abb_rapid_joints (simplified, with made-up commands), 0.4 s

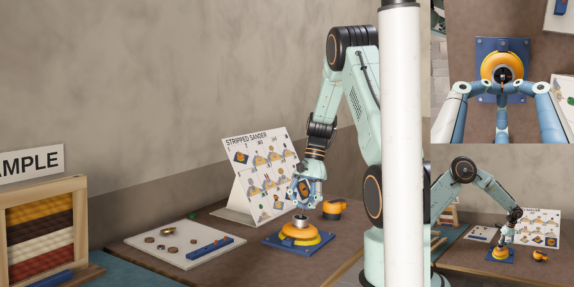R joints 51 34 97 18 59 -34, 320 -338 943, 0 28 -96, 88 -46 -13, 2, tips 0 -10 133, 8 5 133, -7 3 132. Torso joints 288. Base. Camera -204 850 1365, 57 -80 -18, -81 -59 3
MoveAbsJ [50.8,34.1,97.0,18.4,58.8,-34.4], v10, fine, tool0;
g_MoveTo 1.7;
Set_thumb [0.0,-9.7,132.6];
Set_index [7.9,4.9,133.1];
Set_middle [-6.9,3.4,132.4];
Set_torso [288.3];
Set_base [0.0,0.0,0.0];

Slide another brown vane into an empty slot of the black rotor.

MoveAbsJ [51.0,36.4,95.4,19.1,60.0,-35.0], v30, fine, tool0;
g_MoveTo 0.0;
Set_thumb [0.0,-7.2,131.0];
Set_index [5.6,1.1,130.9];
Set_middle [-6.4,2.9,132.2];
Set_base [0.2,0.1,0.0];
